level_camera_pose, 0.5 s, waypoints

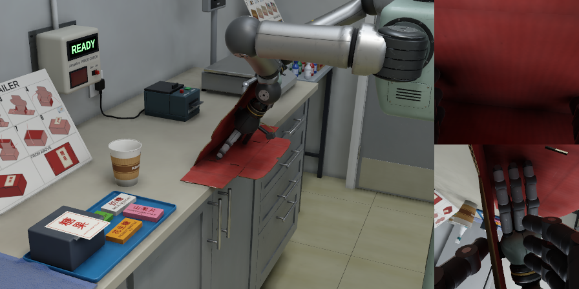R 129 563 1759, -47 53 -71, 87 39 -28, 33, tips 0 -26 145, 23 25 147, 0 25 147, -23 25 147. L 57 674 1663, -44 85 28, -44 7 -89, 126, tips 0 76 145, 23 -75 146, 0 -74 147, -23 -74 147. Base. Camera 1598, 1 37 93, 100 -2 0
R532641690453553429587539472033t500500500i500500500m500500500r500500500 L514669666456585528456507411126t500500500i500500500m500500500r500500500 B500500500

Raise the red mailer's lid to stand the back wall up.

R513637698449552432580501440034t500499500 L514670665456586527456505410126t500497501i500507503
